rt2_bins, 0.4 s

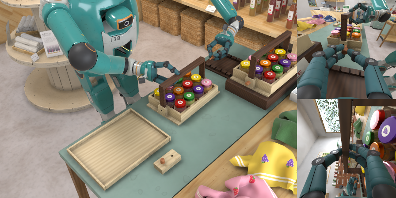R 490 -27 941, 93 36 1, 3 -5 -100, 10, tips 0 -16 146, 12 12 146, -12 10 145. L 465 248 884, 16 -96 -22, -99 -17 0, 5, tips 0 10 146, 12 -14 147, -12 -11 146. Base. Camera 1194 -779 1711, -58 49 -65, 70 71 -8

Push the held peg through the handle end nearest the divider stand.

0 128 128 128 128 128 128 255 128 128 128 128 128 128 128 128 128 148 89 101 131 128 117 255 128 128 128 128 128 128 128 128 127 128 128 128
